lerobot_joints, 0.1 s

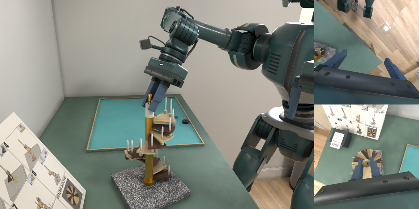R joints 111 35 -106 94 -100 70 63, 587 -153 272, 51 -1 -86, -2 -100 0, 20. L joints 98 47 -75 117 -76 106 -107, 378 174 292, 0 0 -100, 0 100 0, 110. Torso joints 362. Base. Camera 936 307 504, -59 -72 -37, -78 62 2
{"right_j1.pos": 111.3, "right_j2.pos": 34.6, "right_j3.pos": -106.1, "right_j4.pos": 94.2, "right_j5.pos": -100.1, "right_j6.pos": 70.1, "right_j7.pos": 63.3, "right_grip.pos": 18, "left_j1.pos": 97.6, "left_j2.pos": 46.8, "left_j3.pos": -74.7, "left_j4.pos": 116.6, "left_j5.pos": -75.7, "left_j6.pos": 106.0, "left_j7.pos": -107.4, "left_grip.pos": 100, "t1.pos": 362.3, "forward.pos": 0.0, "left.pos": 0.0, "turn_left.pos": 0.0}

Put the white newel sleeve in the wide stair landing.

{"right_j1.pos": 111.2, "right_j2.pos": 34.5, "right_j3.pos": -106.1, "right_j4.pos": 93.9, "right_j5.pos": -99.8, "right_j6.pos": 70.2, "right_j7.pos": 63.0, "right_grip.pos": 0, "left_j1.pos": 97.6, "left_j2.pos": 46.7, "left_j3.pos": -74.7, "left_j4.pos": 116.5, "left_j5.pos": -75.7, "left_j6.pos": 106.0, "left_j7.pos": -107.5, "left_grip.pos": 100, "t1.pos": 362.1, "forward.pos": 0.2, "left.pos": 0.0, "turn_left.pos": 0.0}
